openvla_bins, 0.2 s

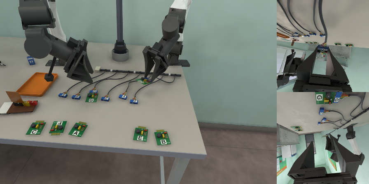R -175 -57 597, 79 38 48, -18 -61 77, 62. L 46 -59 680, -56 82 -4, 74 48 -47, 31. Camera 463, 4 -78 -63

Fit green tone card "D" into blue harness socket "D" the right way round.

110 130 124 128 136 135 210 130 134 128 139 113 108 72
